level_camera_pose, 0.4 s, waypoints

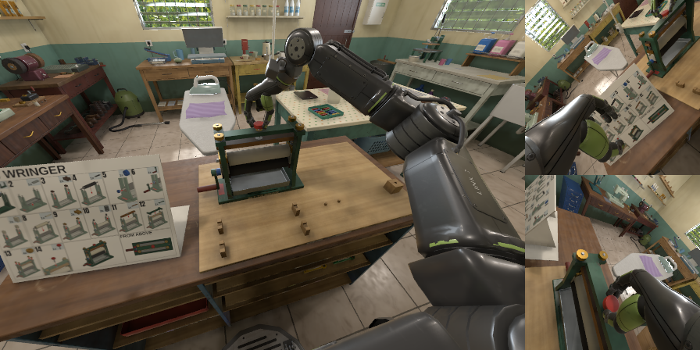R -9 244 504, 0 100 0, -85 0 52, 25, tips 15 29 123, 24 67 125, 7 71 126, -9 40 58, -21 40 53. L -405 188 144, 1 100 0, 1 0 -100, 40, tips 14 -20 124, 24 -74 126, 7 -75 125, -10 -40 66, -22 -40 59. Base. Head -16 42. Camera 527, 0 67 74, 100 0 0
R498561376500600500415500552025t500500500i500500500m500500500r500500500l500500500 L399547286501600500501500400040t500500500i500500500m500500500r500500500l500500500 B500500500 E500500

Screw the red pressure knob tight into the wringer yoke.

R497561375500600499478501598010t502516495i498487497m499483494r499501498l500501498 L399547286500600500501500400040l500500499
